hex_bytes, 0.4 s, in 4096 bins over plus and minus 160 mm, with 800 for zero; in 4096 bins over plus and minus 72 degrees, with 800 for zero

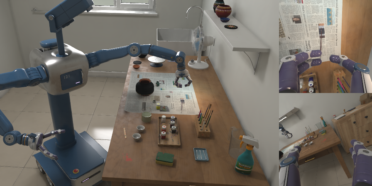R -407 880 999, 99 14 -2, -8 40 -91, 126, tips 0 -75 146, 12 74 147, -12 74 147. L 336 868 1624, 20 98 3, 97 -19 -17, 18, tips 0 18 129, 12 -17 131, -12 -16 130. Camera 1028, 1 50 87, 100 -1 0

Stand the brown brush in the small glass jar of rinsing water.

66F8AA8318008008000008008008008008008008008008007E07A59AC800800800DC3800800800800800800800800800
